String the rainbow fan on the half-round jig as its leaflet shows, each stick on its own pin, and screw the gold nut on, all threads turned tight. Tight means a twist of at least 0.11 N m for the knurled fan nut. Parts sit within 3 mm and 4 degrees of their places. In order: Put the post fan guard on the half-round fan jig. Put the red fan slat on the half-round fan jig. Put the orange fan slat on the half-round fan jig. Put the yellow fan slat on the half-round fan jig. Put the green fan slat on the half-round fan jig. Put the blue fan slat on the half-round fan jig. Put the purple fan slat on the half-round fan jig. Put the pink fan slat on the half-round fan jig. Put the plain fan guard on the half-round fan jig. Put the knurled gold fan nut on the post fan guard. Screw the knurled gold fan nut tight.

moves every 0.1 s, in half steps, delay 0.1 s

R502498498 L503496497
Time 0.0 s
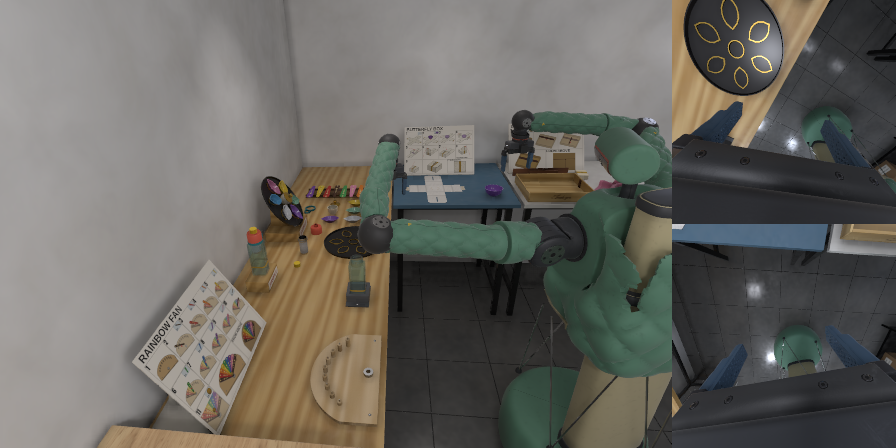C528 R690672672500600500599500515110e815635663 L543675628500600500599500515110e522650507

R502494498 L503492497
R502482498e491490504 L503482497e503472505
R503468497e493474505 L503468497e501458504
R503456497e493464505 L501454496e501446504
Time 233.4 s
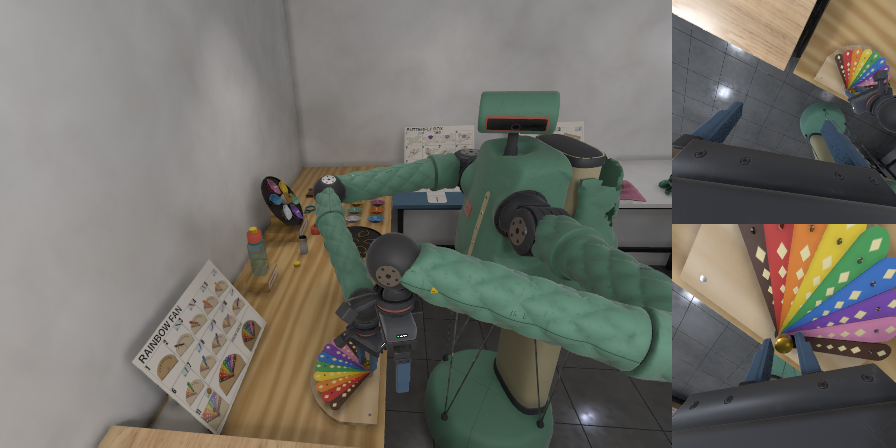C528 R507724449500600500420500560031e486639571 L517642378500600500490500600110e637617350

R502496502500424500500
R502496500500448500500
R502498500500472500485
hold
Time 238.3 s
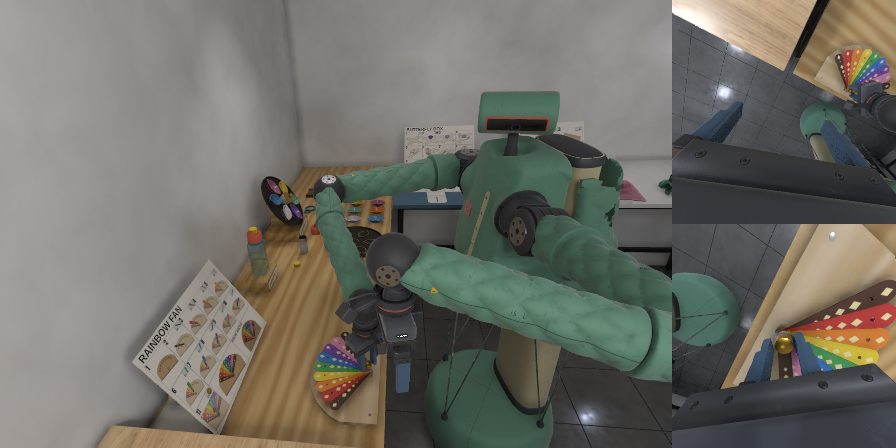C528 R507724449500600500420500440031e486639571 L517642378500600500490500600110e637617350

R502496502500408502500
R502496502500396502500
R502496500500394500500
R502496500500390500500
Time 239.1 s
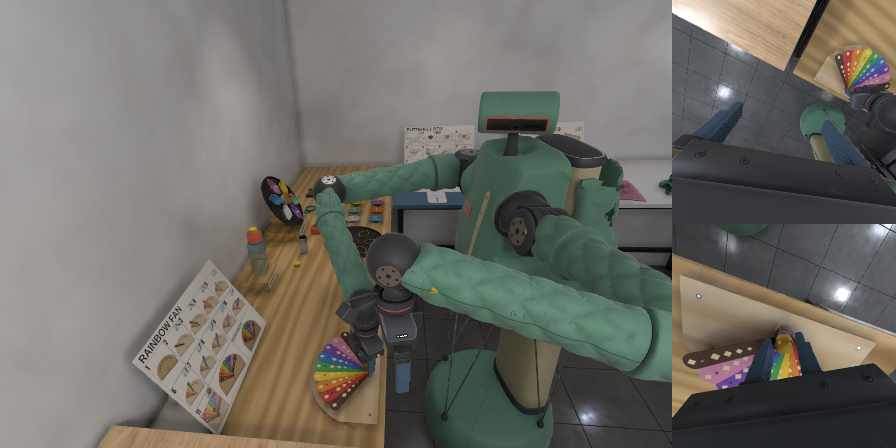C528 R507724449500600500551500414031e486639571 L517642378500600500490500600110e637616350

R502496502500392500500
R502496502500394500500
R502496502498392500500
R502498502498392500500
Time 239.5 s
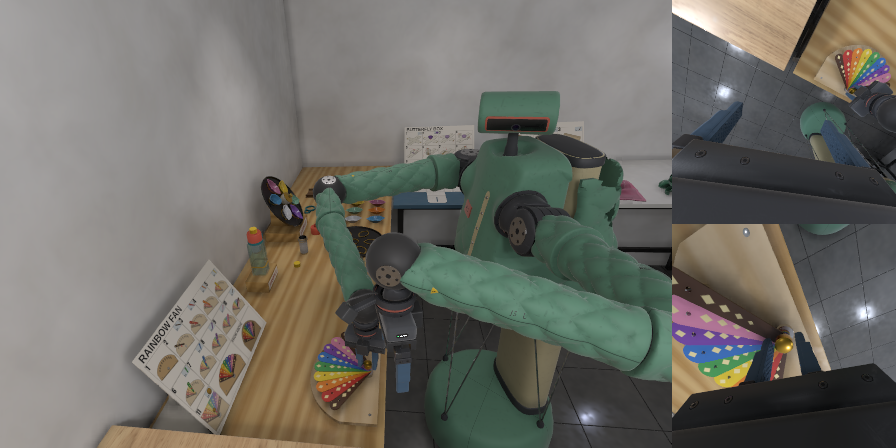C528 R507724449500600501597500477031e486639571 L517642378500600500490500600110e637616350

R502498502500390500500e503502488
R502496502500394500500
R502496500500392500500
R504498501500394500500
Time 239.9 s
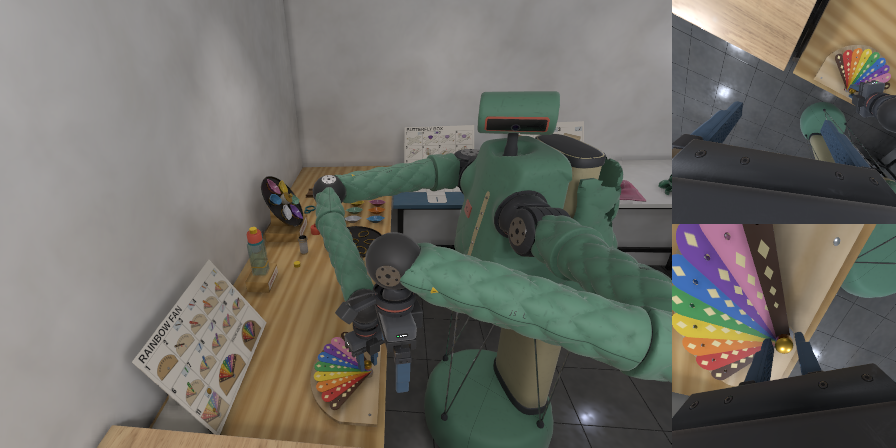C528 R507724449500600500583500556031e486639571 L517642378500600500490500600110e637617350

R502496502500394500500
R502496502500394500500
R502496502500392500500
R502496502500394500500
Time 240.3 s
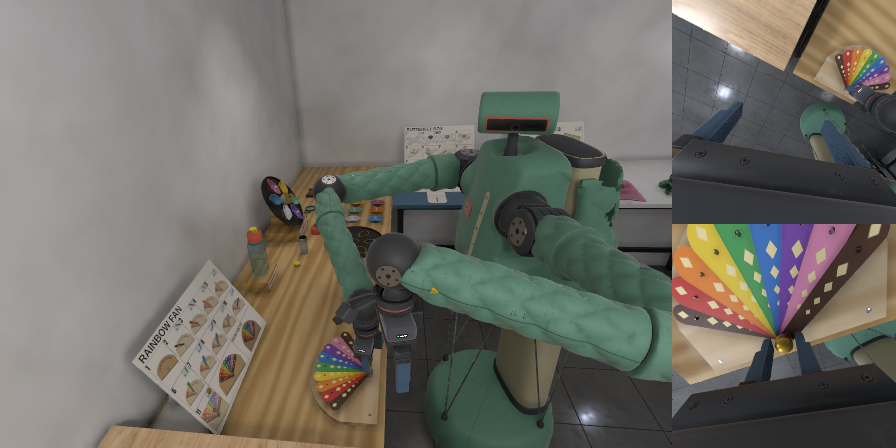C528 R507724449500600500517500599031e486639571 L517642378500600500490500600110e637616350

R502496502500392500500
R502498502500392500500
R502498502500390500500
R502496502500392500500e502502490
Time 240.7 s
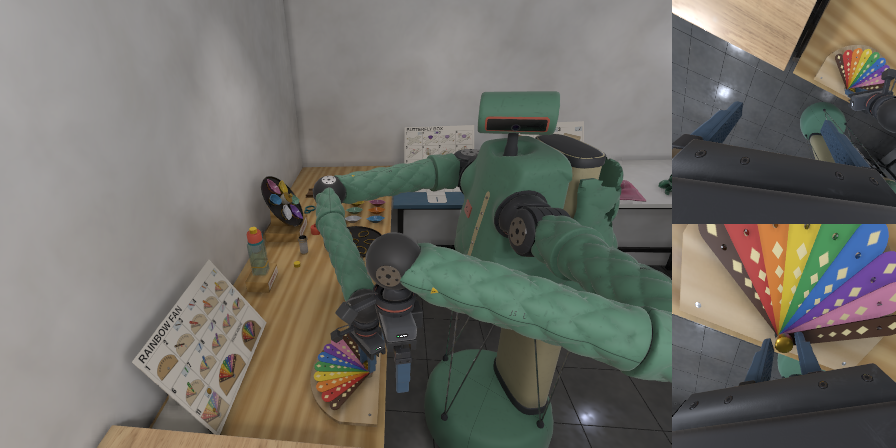C528 R507724449500600500441500581031e486639571 L517642378500600500490500600110e637616350

R502496502500404500500
R502496502500414500500
R502498502500440500500
R502496500500462500485
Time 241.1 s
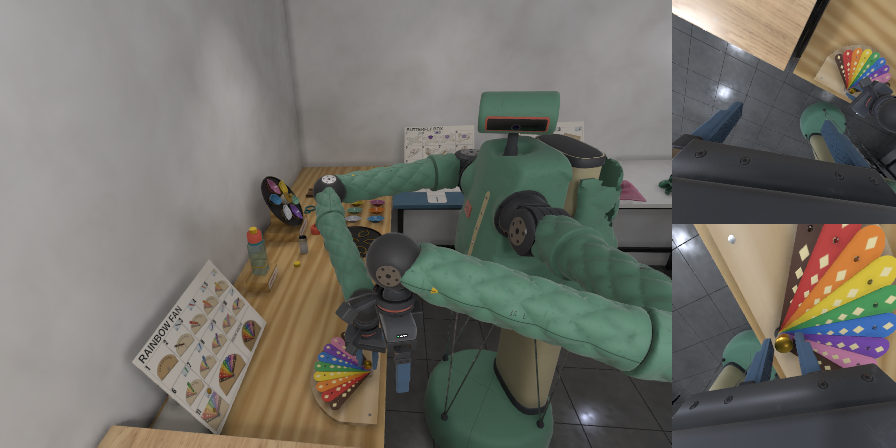C528 R507724449500600500402500520031e486639571 L517642378500600500490500600110e637617350

R502496500500482500500
hold
R502498502
R502498502500504500500
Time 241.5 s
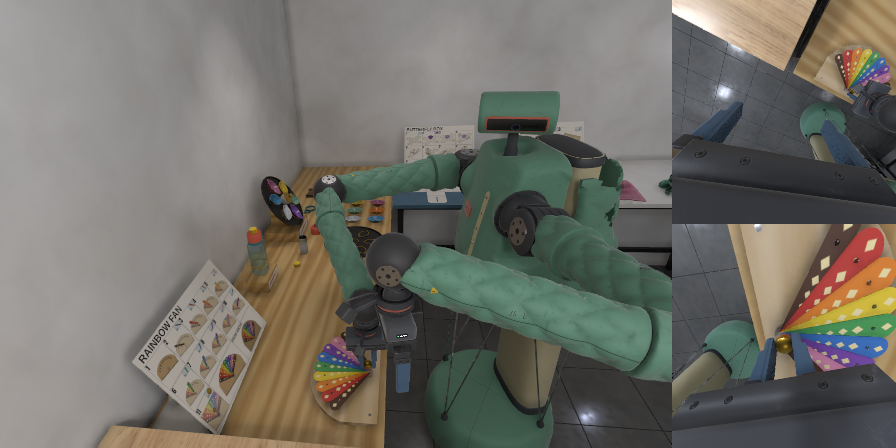C528 R507724449500600500400500502023e486639570 L517642378500600500490500600110e637616350

R502498502500532500500
R502498502500566500490
R502498502500590500500
R502498502500600500500
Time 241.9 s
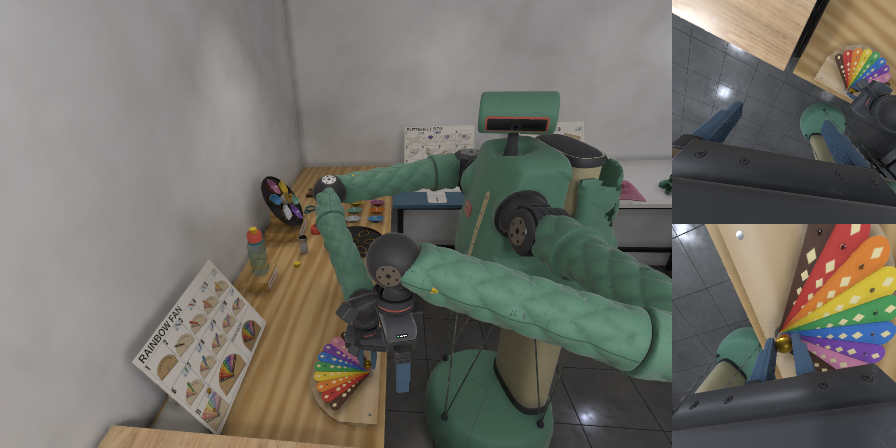C528 R507724449500600500404500527023e486639570 L517642378500600500490500600110e637616350

R502498502500606502500
R502498502500608502500
R502498502500608500500e502504490
R502498502498610500500
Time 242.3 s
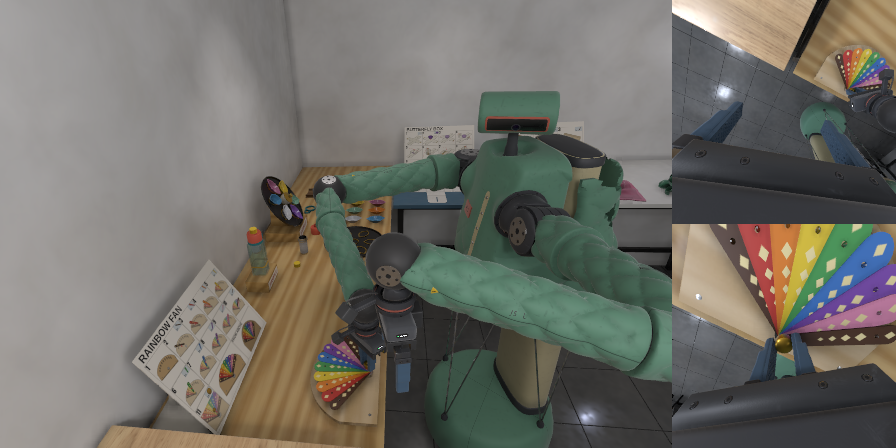C528 R507724449500600500450499587023e486639571 L517642378500600500490500600110e637616350

R502498502500608500500
R502498502500606500500
R502498502500606500500
R502498502500608500500
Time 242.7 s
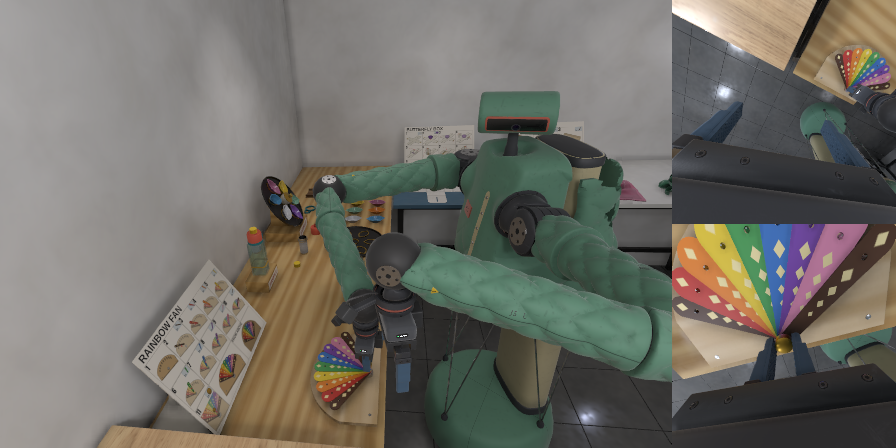C528 R507724449500600500529500596023e486639571 L517642378500600500490500600110e637616350

R502498502500608500500
R502498502500610500500
R502498502500608500500
R502498502500608500500e503502486
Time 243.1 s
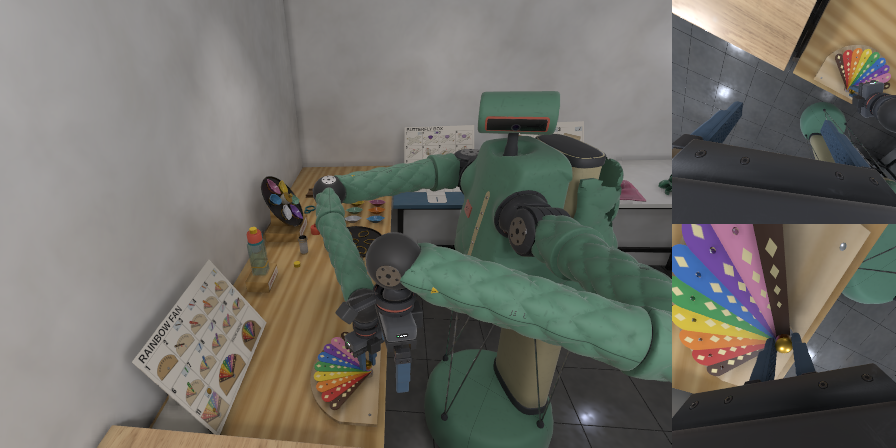C528 R507724449500600500590500544023e486639571 L517642378500600500490500600110e637616350

R502498500500606500500
R502498500500608500500
R502498502500608500500
R502498502500606500500
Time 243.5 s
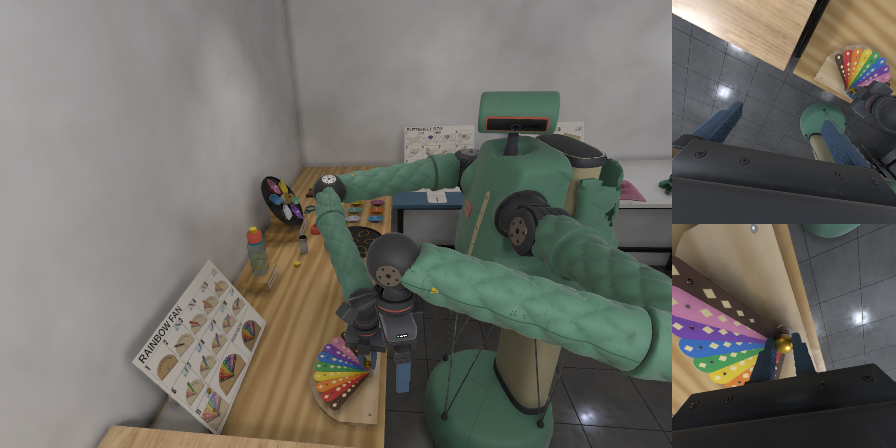C528 R507724449500600500594500465023e486639571 L517642378500600500490500600110e637616350

R502498502500608500500
R502498502500606500500
R502498502500606500500
R502498502502608500500
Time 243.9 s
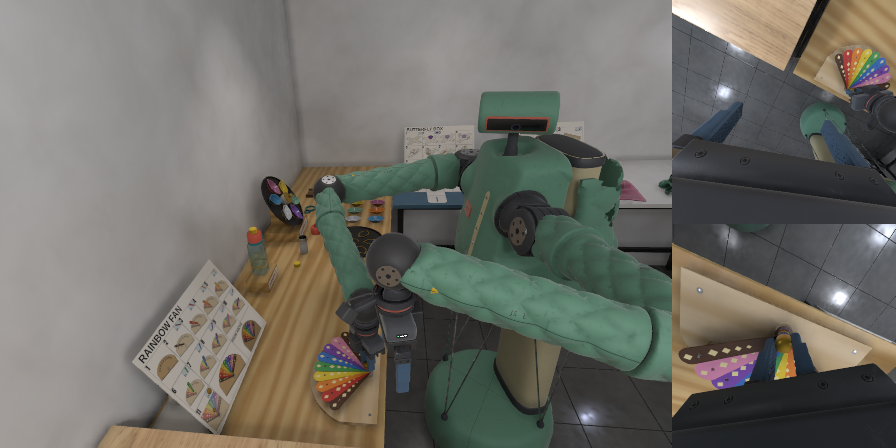C528 R507724449500600500539500408023e486639571 L517642378500600500490500600110e637616350

R502498502500608500500
R502498502500608500500e503502486
R502498502500600500500
R502498502500588500500
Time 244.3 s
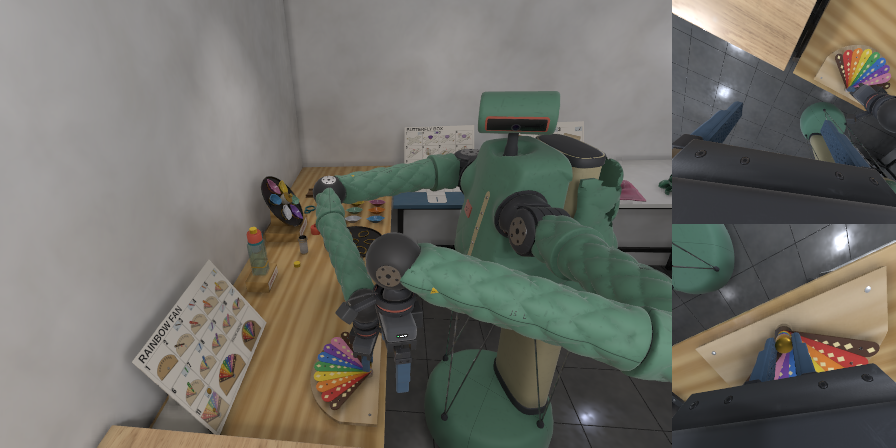C528 R507724449500600500460500409023e486639571 L517642378500600500490500600110e637616350

R502498502500568500500
R502498502500540500500
R502498502500520500500
hold
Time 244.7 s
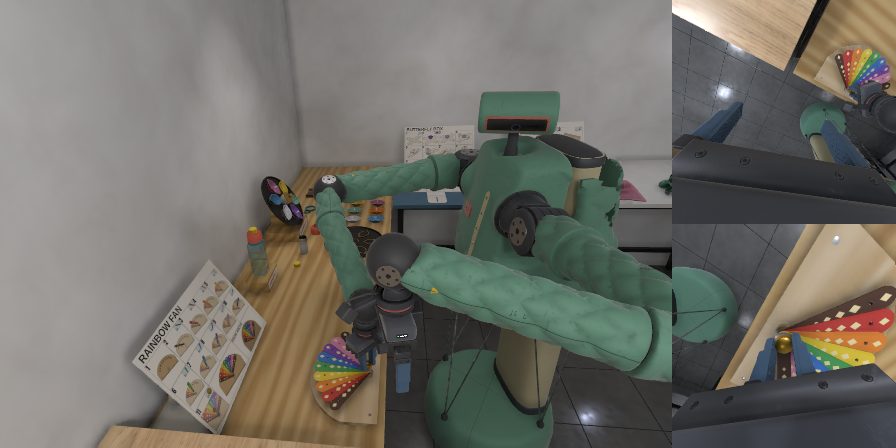C528 R507724449500600500421500439023e486639571 L517642378500600500490500600110e637616350

R502498502500502500500
hold
R502498502500500500510
R502498502500500500509
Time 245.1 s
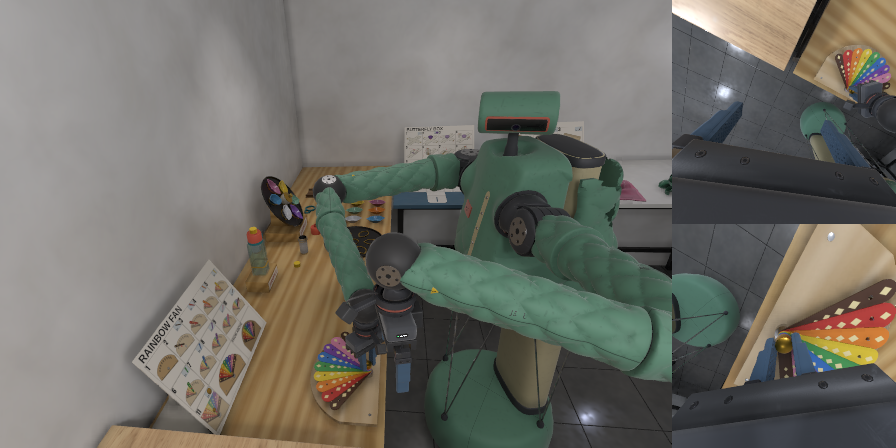C528 R507724449500600500418500442023e486639571 L517642378500600500490500600110e637616350

hold
hold
R502496502500498500500
R502496502500474500500
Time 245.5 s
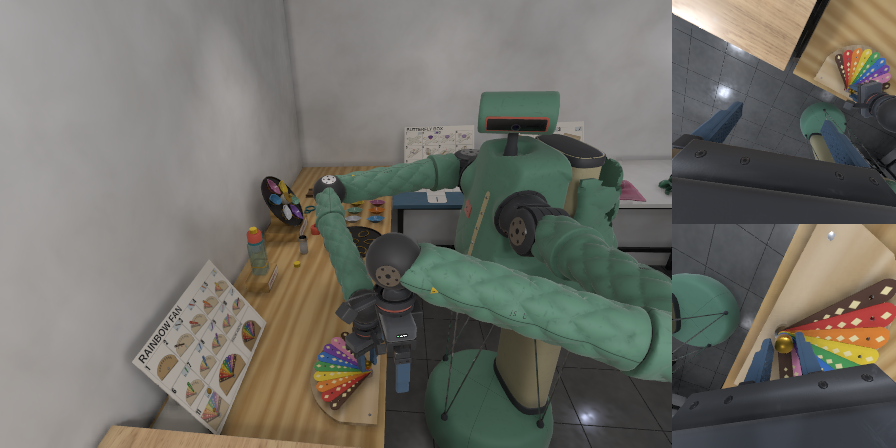C528 R507724449500600500419500442032e486639571 L517642378500600500490500600110e637616350

R502498502500442500500
R502498502500416500500
R502496502500400500500
R502496502500392500500
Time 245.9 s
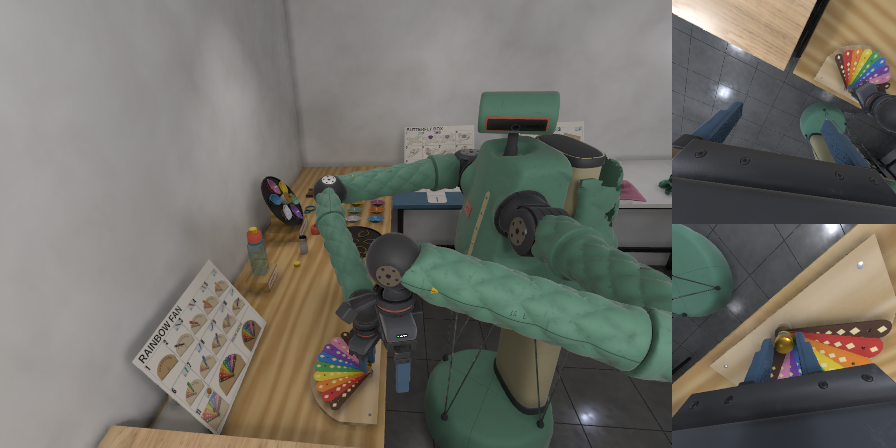C528 R507724449500600500455500411032e486639571 L517642378500600500490500600110e637617350

R502498502500392500500
R502498500500394500500
R502496500498390500500
R502496502498394500500
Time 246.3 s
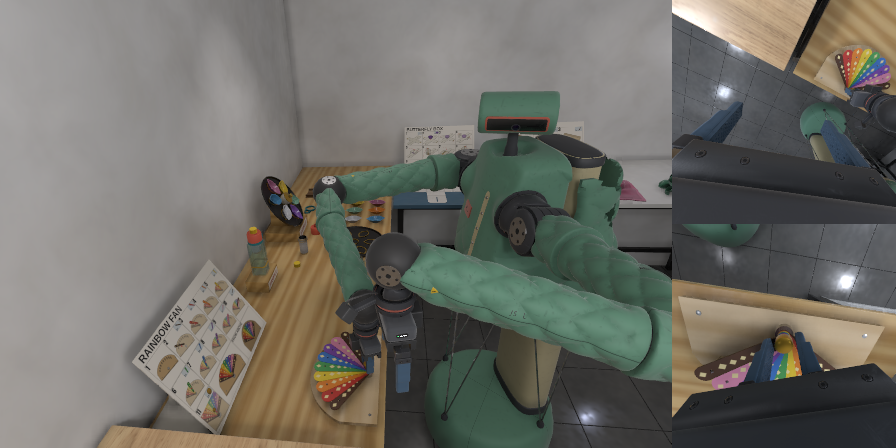C528 R507724449500600500534500406032e486639570 L517642378500600500490500600110e637616350

R501496504500394500500
R502496502500394500500
R502498500500392500500e503500488
R502498502500392500500
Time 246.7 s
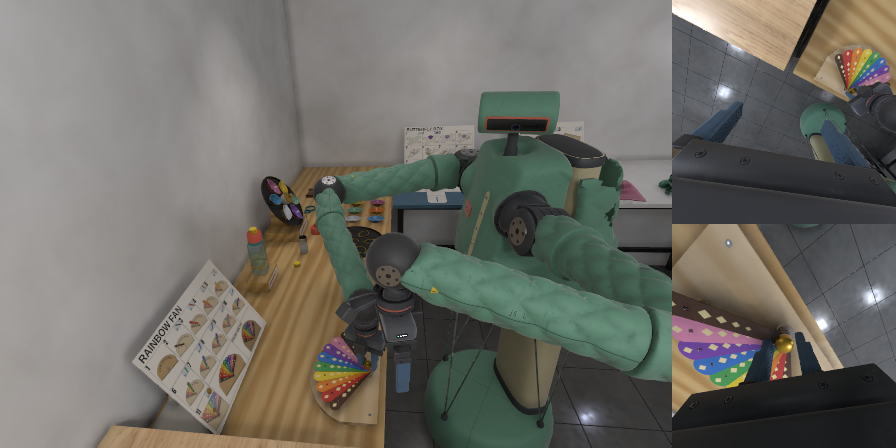C528 R507724449500600500592500460032e486640571 L517642378500600500490500600110e637616350

R502496502500394500500
R502496502498390500500
R502496502498390500500
R502498502500394500500
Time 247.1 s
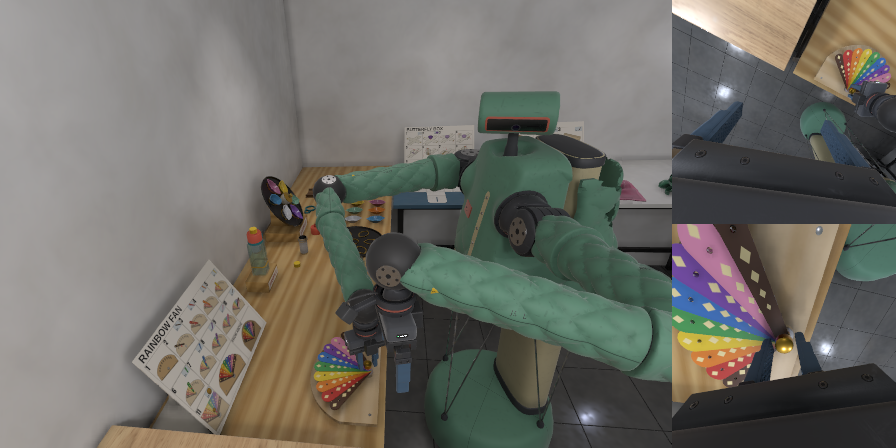C528 R507724449500600500592500540032e486639571 L517642378500600500490500600110e637616350

R504498501500394500500
R504498501500392500500
R502496502500394500500
R502496502500392500500
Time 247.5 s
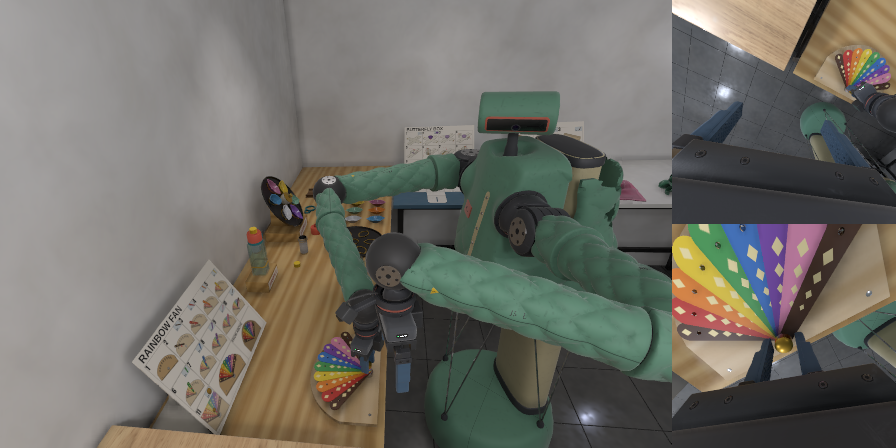C528 R507724449500600500535500594032e486639571 L517642378500600500490500600110e637617350

R502496502500392500500
R502496502500392500500e502502490
R502498502500392500500
R502498502500392500500
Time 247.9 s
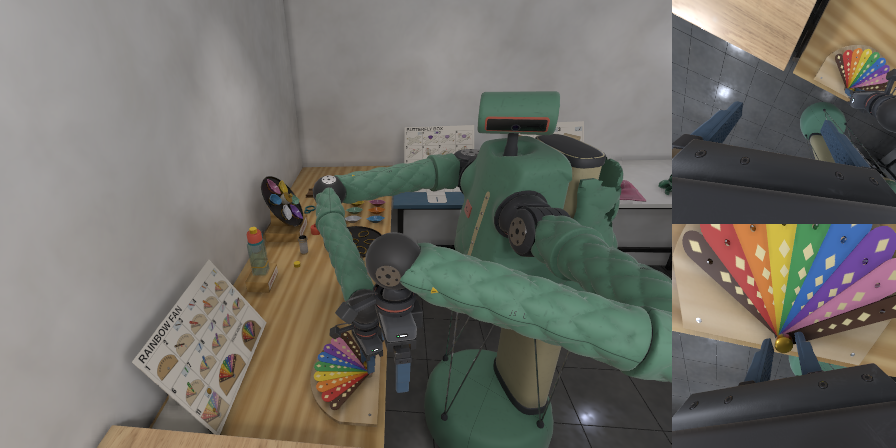C528 R507724449500600500456500590032e486639571 L517642378500600500490500600110e637616350

R502496502500392500500
R502496502498400500500
R502498502498406500500
R502498502500430500500
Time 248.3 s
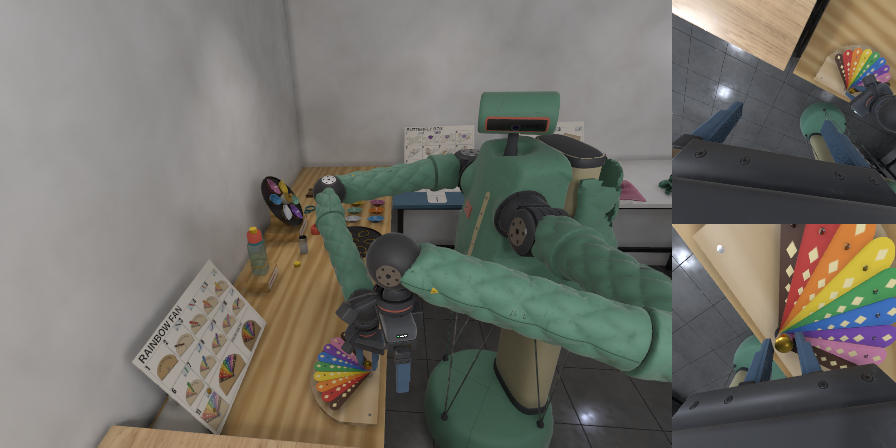C528 R507724449500600500406500533032e486639571 L517642378500600500490500600110e637616350

R502496500500454500500
R502496500500476502484
R502496502500492502500
R502496502500498500500
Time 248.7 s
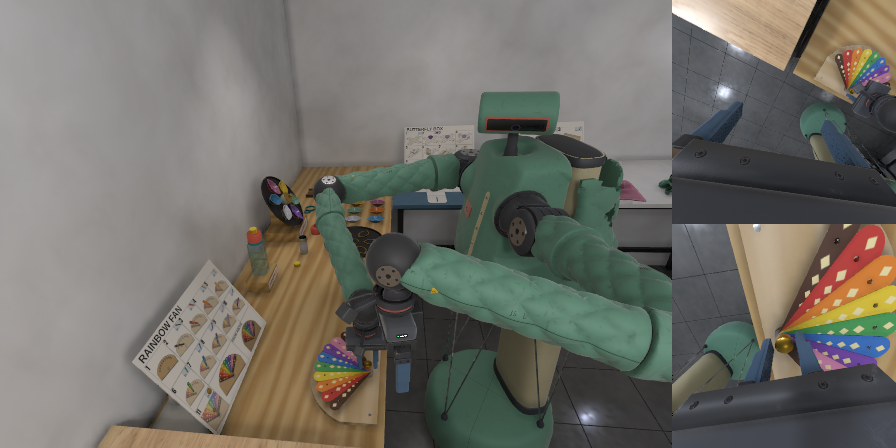C528 R507724449500600500400500503032e486639571 L517642378500600500490500600110e637617350

hold
hold
hold
R502498502500520500500
R502498502500552500490
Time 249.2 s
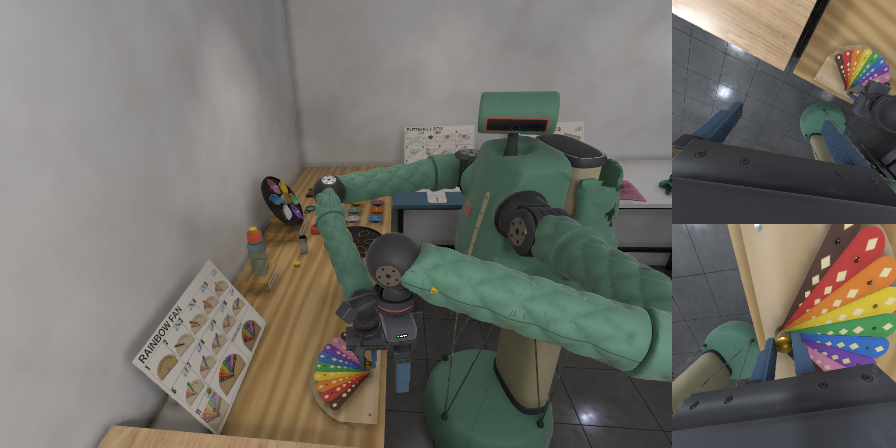C528 R507724449500600500400500502022e486639571 L517642378500600500490500600110e637616350

R502498502500580500500
R502498502500598500500e503502488
R502498502500604500500
R502498502500606500500
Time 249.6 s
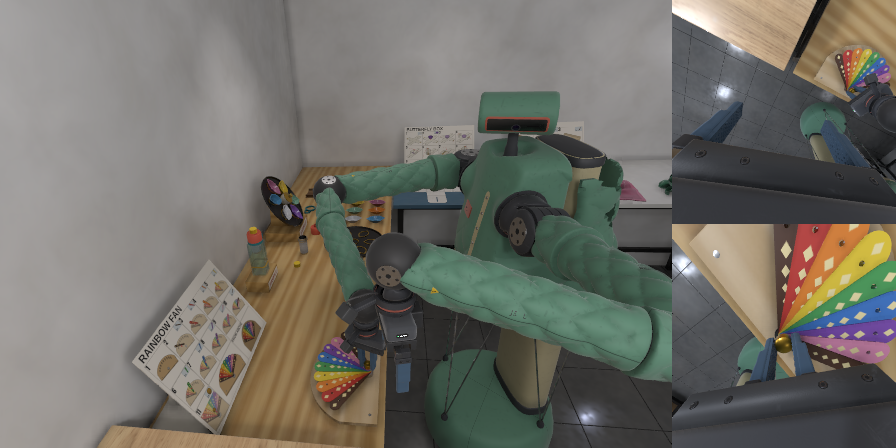C528 R507724449500600500416500554022e486639571 L517642378500600500490500600110e637616350

R502498502500608500500
R502498502500608500500
R502498502500606500500
R502498502500606500500
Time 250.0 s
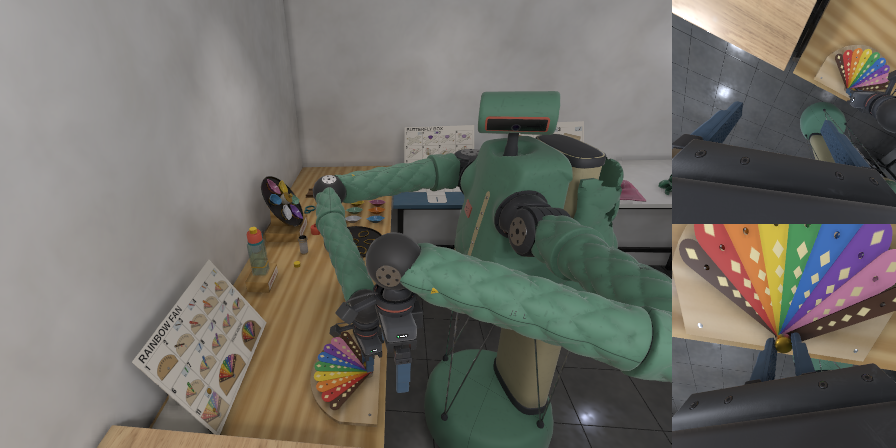C528 R507724449500600500482500598022e486639570 L517642378500600500490500600110e637616350

R502498502500606500500
R502498502500610500500
R502498502500610500500
R502498502500610500500e502504490
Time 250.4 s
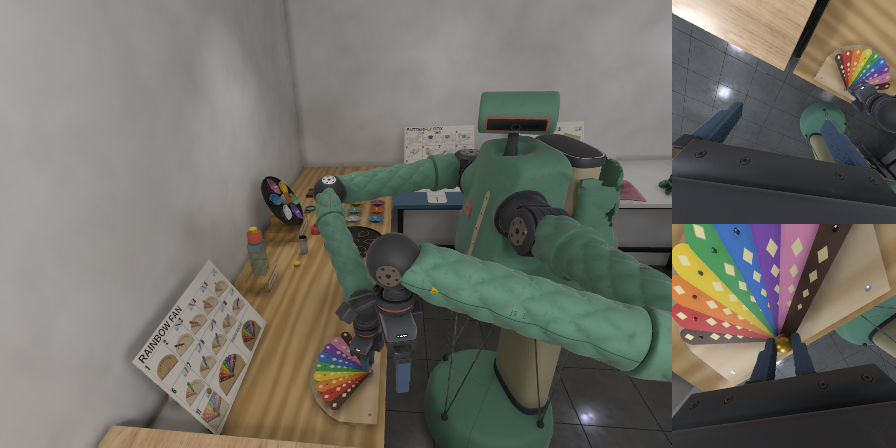C528 R507724449500600500558500582022e486639571 L517642378500600500490500600110e637616350

R501498504500608500500
R501498504500610500500
R502498502500612500500
R502498500500610500490
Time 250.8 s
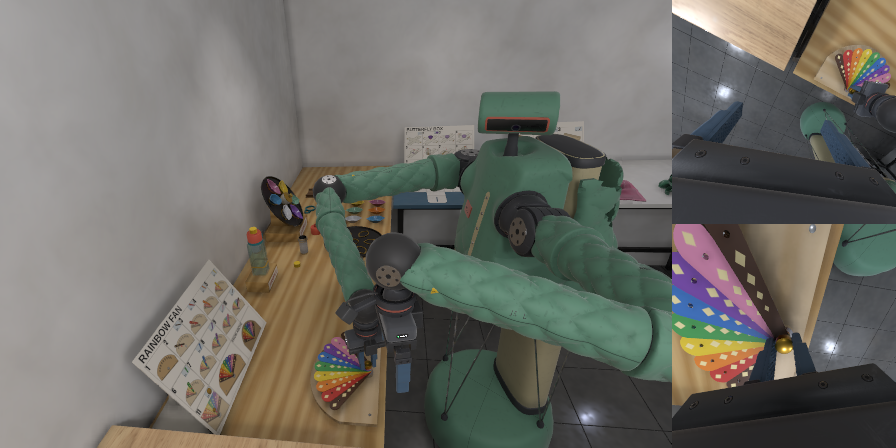C528 R507724449500600500599500514024e486639571 L517642378500600500490500600110e637616350

R502498500500610500490
R502498502500610500490
R502498502500610502500
R500498502500610502500
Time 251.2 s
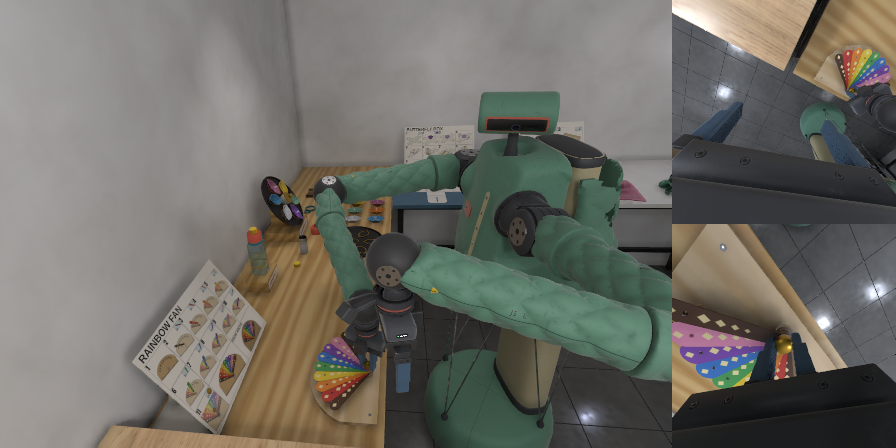C528 R507724449500600500578500438023e486639571 L517642378500600500490500600110e637616350

R500498502500610500500e503502488
R502498502500610500500
R503498503500608500500
R503498503498610500500
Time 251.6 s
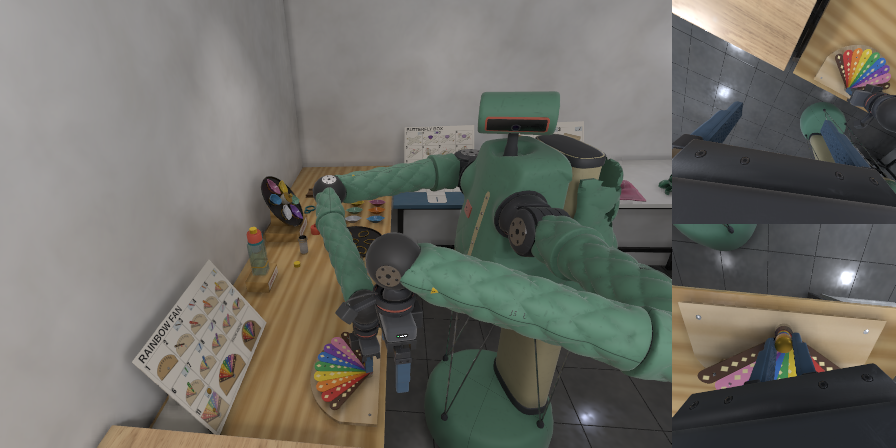C528 R507724449500600501509501400023e486638570 L517642378500600500490500600110e637616350

R502498502500606500500
R502498502500596500500
R502498502500578500500
R502498502500552500500
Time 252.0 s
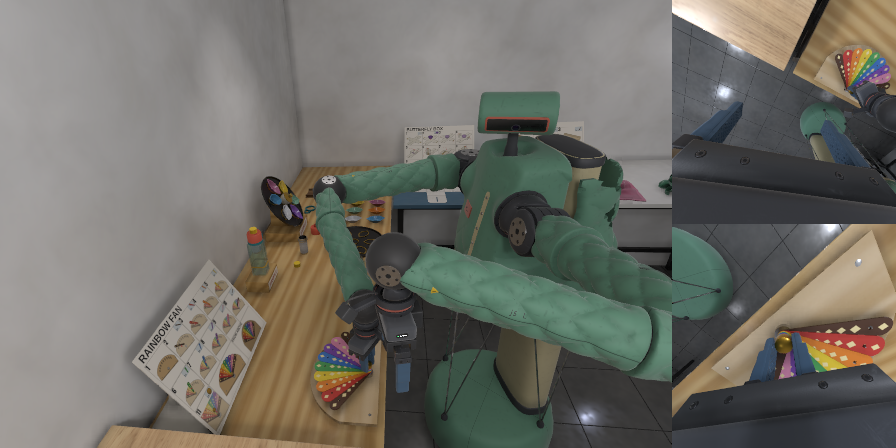C528 R507724449500600500437500423023e486639571 L517642378500600500490500600110e637616350

R503498503500532500500
hold
hold
R504498501500500500500
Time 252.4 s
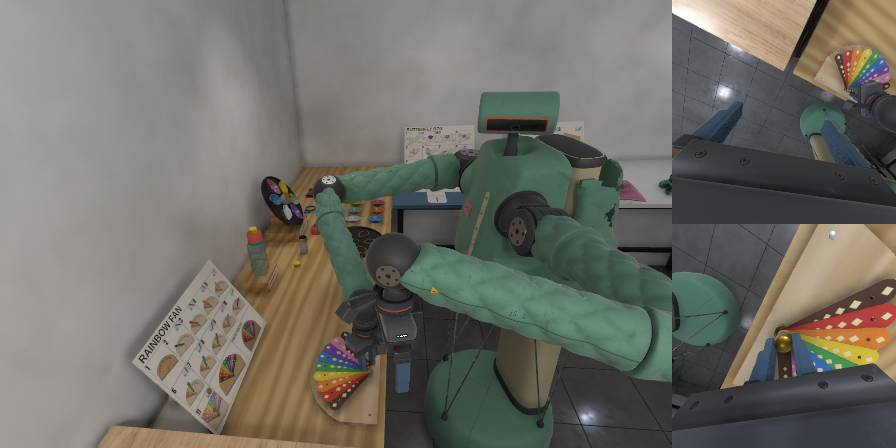C528 R507724449500600500419500441023e486639571 L517642378500600500490500600110e637617350

R504498501500496500500
hold
hold
R502498500500500500500
R502498500500504500500
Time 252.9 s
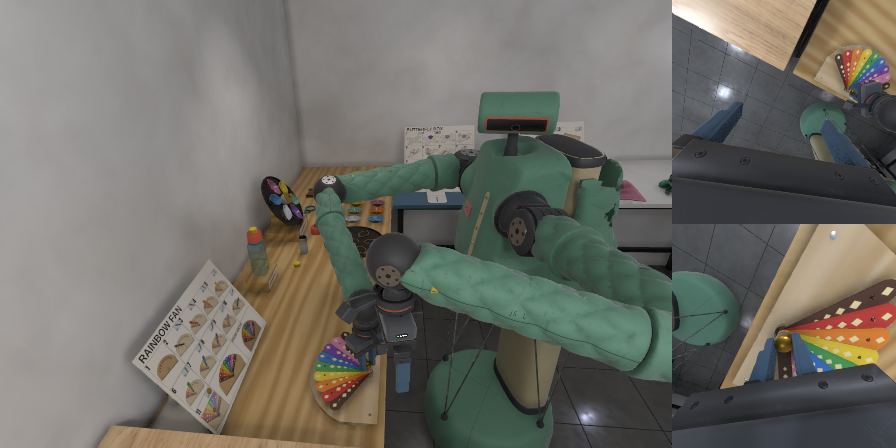C528 R507724449500600500419500441023e486639571 L517642378500600500490500600110e637617350

hold
hold
R504498501498500500519
hold
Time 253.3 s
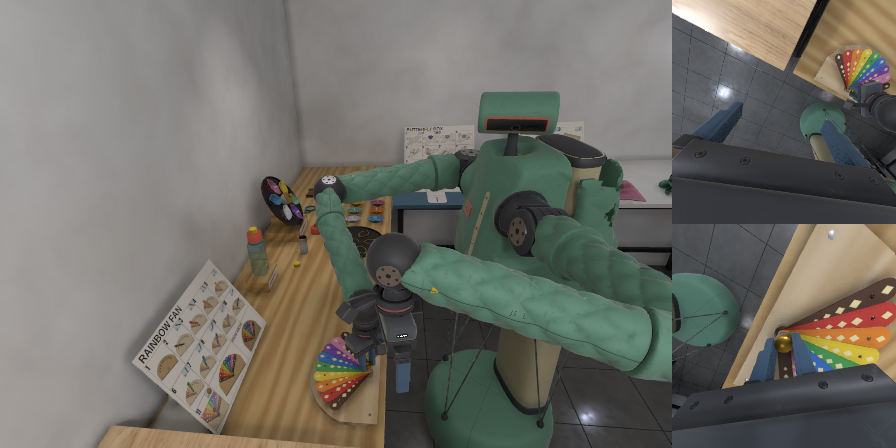C528 R507724449500600500418500442023e486639570 L517642378500600500490500600110e637617350

R504498501500500500500
hold
R502494502
R500482502500496500500
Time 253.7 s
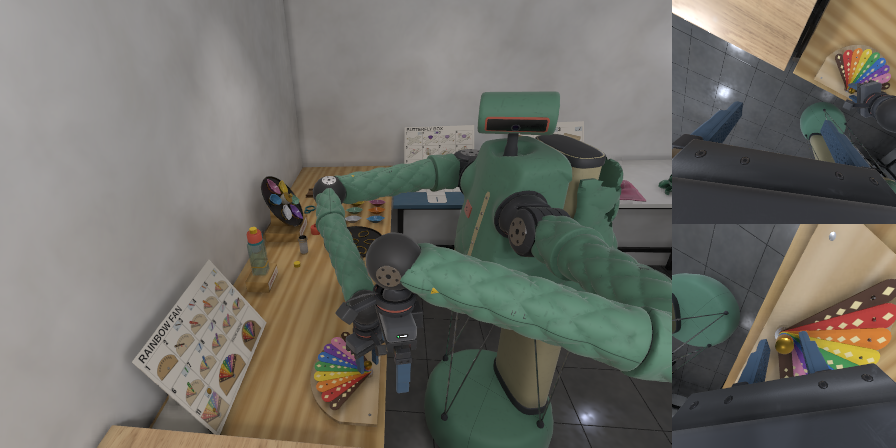C528 R507724449500600500418500442042e486639570 L517642378500600500490500600110e637617350

R500466502500492500500
R502446502500484500500
R505428503500476500500
R509418506498470500500
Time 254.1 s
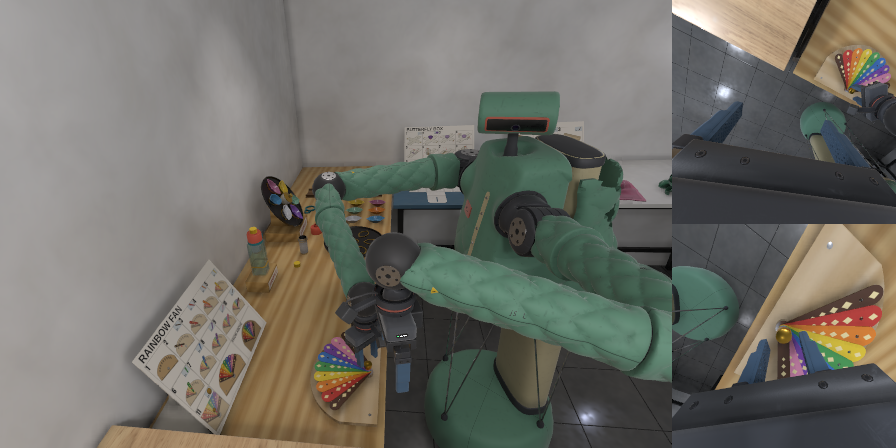C528 R507716449500600500424500435042e486636571 L517642378500600500490500600110e637616350

R516420512500466500500
R526430520500462500500
R537440527500462500500
R543452534500466500500
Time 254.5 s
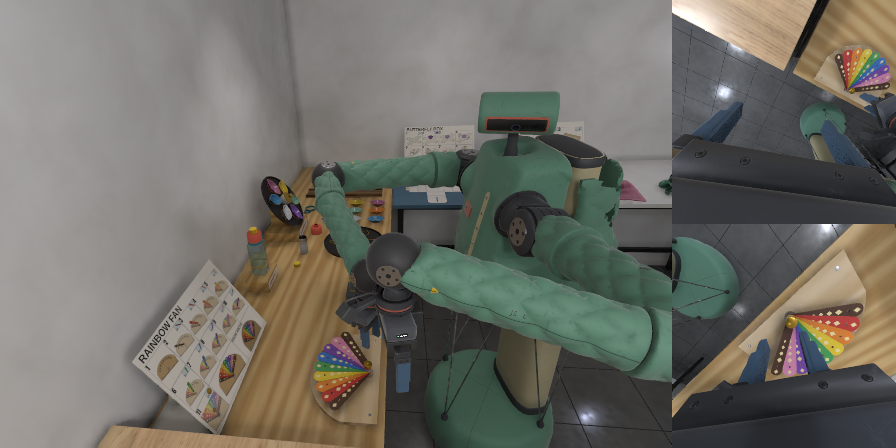C528 R511700452500600500443500418042e486627574 L517642378500600500490500600110e637616350

R547462535500468500500
R547474535500472500500
R544484532500478500500
R540488530500482500500
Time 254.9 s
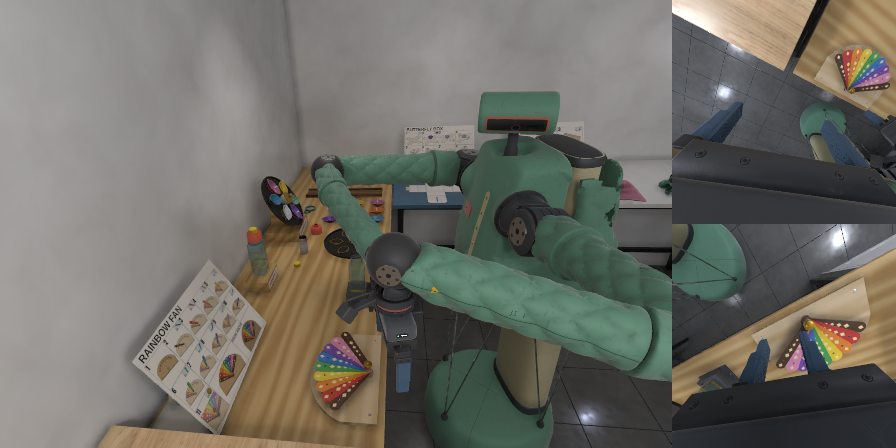C528 R521694459499600500464500407042e485623579 L517642378500600500490500600110e637616350

R534492524500486498500
R526492520500490498500
R521492517500494500500
R516494512500496500500
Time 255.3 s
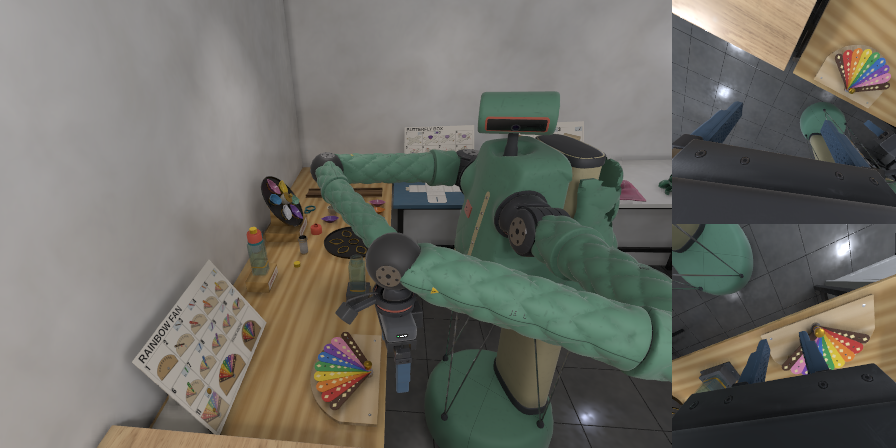C528 R527692464500600500473500404042e485622582 L517642378500600500490500600110e637616350

R510496508
R507496506
R505496505
hold
